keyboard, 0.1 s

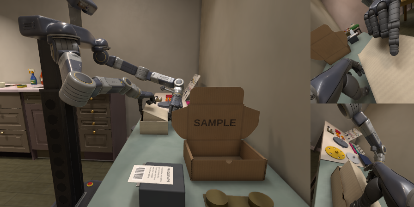R -40 237 992, 27 92 29, 64 -39 66, 72, tips 16 -12 122, 15 105 123, 6 44 74, -10 41 66, -21 39 60. L 89 302 985, -19 97 -13, 11 15 98, 37, tips 15 -20 124, 23 -72 126, 6 -73 125, -10 -40 66, -21 -39 60. Base. Camera 357, 0 21 98, 100 1 0

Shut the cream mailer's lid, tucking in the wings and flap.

R> f5 w1 k2 j2 x5 thumb -1 1 0
